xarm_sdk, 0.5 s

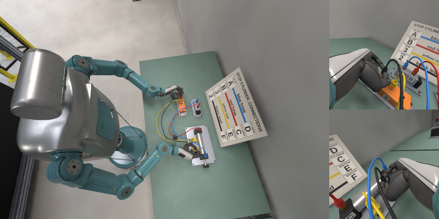R 618 -200 68, 78 36 -51, 43 -90 2, 3, tips 18 34 106, 20 58 108, 6 45 62. L 594 163 68, 67 -54 -50, -64 -77 -2, 3, tips 17 -34 106, 18 -58 107, 7 -45 63. Base. Camera 445 -296 1006, 1 38 -93, 99 -14 -4
right.set_servo_cartesian([618.3, -200.1, 68.4, 177.3, -59.2, 27.5])
right.set_gripper_position(24)
right.move_thumb(17.8, 33.7, 106.4)
right.move_index(20.1, 57.7, 107.8)
right.move_middle(6.4, 45.2, 62.2)
left.set_servo_cartesian([594.1, 162.7, 67.7, -177.7, -59.9, -41.6])
left.set_gripper_position(27)
left.move_thumb(17.4, -33.5, 106.3)
left.move_index(18.4, -58.1, 107.2)
left.move_middle(6.5, -45.1, 62.5)
base.move(0.0, 0.0, 0.0)

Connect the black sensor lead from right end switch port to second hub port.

right.set_servo_cartesian([615.1, -200.6, 55.3, 184.9, -57.7, 21.0])
right.set_gripper_position(0)
right.move_thumb(18.4, 42.9, 102.0)
right.move_index(20.3, 48.3, 102.4)
right.move_middle(6.5, 45.2, 62.1)
left.set_servo_cartesian([592.9, 162.3, 55.8, -178.5, -59.3, -40.9])
left.set_gripper_position(0)
left.move_thumb(17.3, -41.6, 102.2)
left.move_index(19.5, -50.1, 103.1)
left.move_middle(6.6, -45.1, 62.6)
base.move(0.1, 0.0, 0.0)
